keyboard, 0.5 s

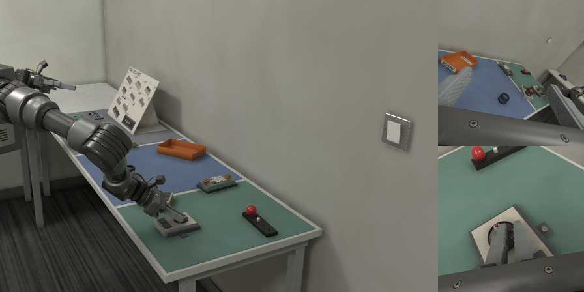R -106 782 1435, 81 58 8, 11 -1 -99, 10. L -646 509 2072, 96 7 -26, -22 -35 -91, 110. Base. Camera 826, 1 35 94, 100 -3 0

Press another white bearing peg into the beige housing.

R> a1 r11 w2 i1 l1 z10
